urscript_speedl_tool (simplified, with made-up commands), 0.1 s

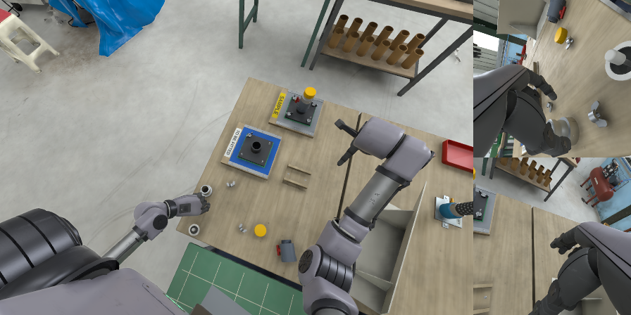R 367 607 251, -4 99 -13, 80 11 59, 96, tips 15 -12 123, 26 105 124, 5 106 125, -16 106 122, -40 102 103. L -152 854 140, 16 85 50, -98 10 16, 40, tips 15 -9 125, 24 -84 126, 5 -44 74, -11 -40 66, -27 -38 59. Base. Camera 924, 0 93 36, 100 0 0

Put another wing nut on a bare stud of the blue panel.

right: speedl(in_tool([0.000, 0.000, 0.000, 0.00, 0.00, 0.00]), a=5)
right: rq_move(0)
right: set_thumb([0.000, 0.000, 0.000])
right: set_index([0.000, 0.000, 0.000])
right: set_middle([0.000, 0.000, 0.000])
right: set_ring([0.000, 0.000, 0.000])
right: set_little([0.000, 0.000, 0.000])
left: speedl(in_tool([0.100, 0.027, 0.002, -0.01, -0.20, 0.44]), a=5)
left: rq_move(148)
left: set_thumb([0.000, 0.000, 0.000])
left: set_index([0.000, 0.000, 0.000])
left: set_middle([0.000, 0.000, 0.000])
left: set_ring([0.000, 0.000, 0.000])
left: set_little([0.000, 0.000, 0.000])
set_base([0.000, 0.000, 0.00])
